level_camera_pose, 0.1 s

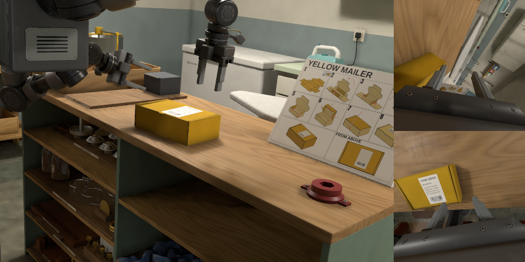R 57 265 1377, -7 99 7, 74 10 -67, 60. L -153 308 1606, 83 35 43, 19 -91 37, 60. Base. Camera 454, 2 29 96, 100 -8 0
R514566594493599507574510433060 L462577652583535543519409537060 B500500500

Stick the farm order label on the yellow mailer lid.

R515566594493600507574509433060
